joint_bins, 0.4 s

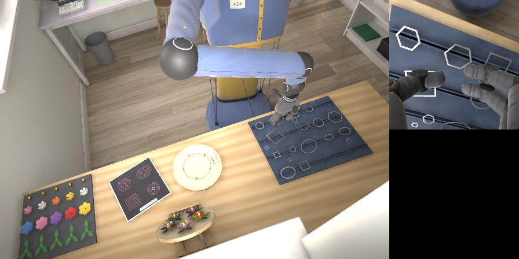R joints 100 10 -111 115 -68 3 75, 559 96 833, -5 0 -100, -49 87 2, 25, tips 0 -25 158, 15 23 160, -15 23 160. Torso joints 661. Base. Camera 1193 -225 1848, -53 -7 -84, 7 99 -13

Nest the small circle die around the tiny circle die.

121 108 130 87 121 186 105 43 128 128 128 128 128 128 128 128 128 128 128 128 128
